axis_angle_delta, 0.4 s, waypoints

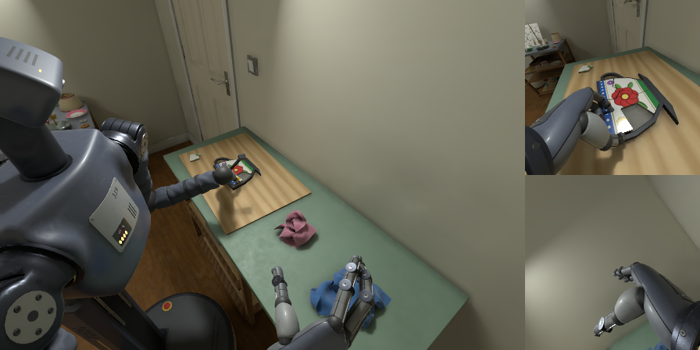R 498 -191 1255, 23 97 -5, 89 -19 41, 96, tips 15 -12 123, 21 106 124, 4 106 125, -13 107 122, -28 104 102. L 315 505 830, 36 33 -87, 59 -81 -7, 29, tips 16 -15 125, 15 -75 125, 6 -43 68, -10 -41 60, -22 -40 54. Camera 425 -370 1594, 2 76 -65, 100 -5 -3

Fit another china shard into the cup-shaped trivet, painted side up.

right position: 0.0 0.0 0.0; rotation: 0.24 0.33 -0.91 0.1
left position: -0.1 -0.1 0.0; rotation: -0.41 0.87 -0.27 0.1; gripper: 3.1; thumb: 0.0 0.2 0.0; index: 0.0 -0.2 0.0; middle: 0.0 0.0 0.0; ring: 0.0 0.0 0.0; little: 0.0 0.0 0.0
